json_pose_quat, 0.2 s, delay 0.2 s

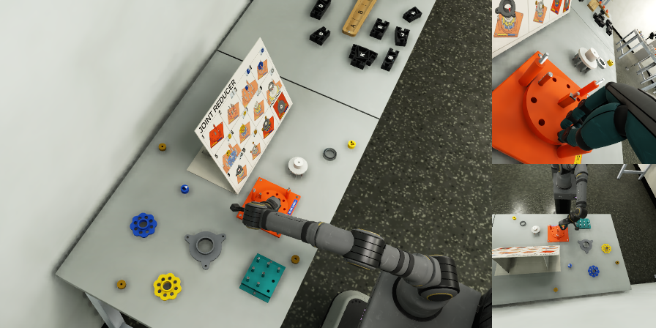R 556 -26 43, 0 0 -100, -17 -99 0, 1, tips 12 32 105, 18 45 106, 3 47 106. Base. Camera 342 688 1598, 20 -47 -86, -89 -46 4
{"arm": {"position": [0.556, -0.026, 0.043], "rotation": [0.002, 0.996, -0.086, -0.002], "gripper": 0.001, "thumb": [0.012, 0.032, 0.105], "index": [0.018, 0.045, 0.106], "middle": [0.003, 0.047, 0.106]}, "base": [0.000, 0.000, 0.000]}

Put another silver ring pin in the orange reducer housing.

{"arm": {"gripper": 0.013, "thumb": [0.012, 0.025, 0.105], "index": [0.018, 0.053, 0.106], "middle": [0.003, 0.054, 0.105]}}
